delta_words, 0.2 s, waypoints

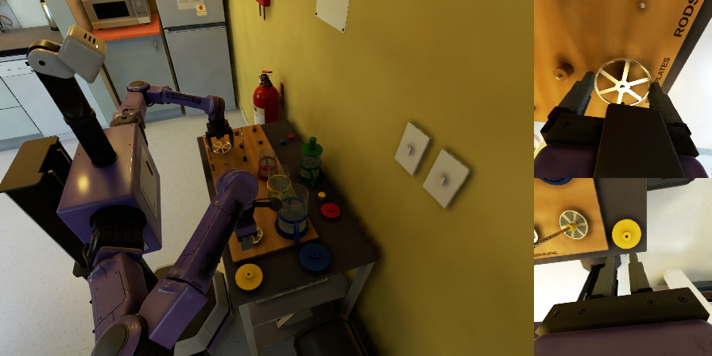R -78 640 410, 0 100 -1, 35 -1 -94, 22. L -235 784 1018, 0 100 0, -96 0 -29, 88. Base. Camera 818, -2 70 71, 100 3 0

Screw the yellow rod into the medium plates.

R right 3 up 23 away 64 tipaway 1 ccw 13 L down 1 tipaway 0 close 2 B500500500
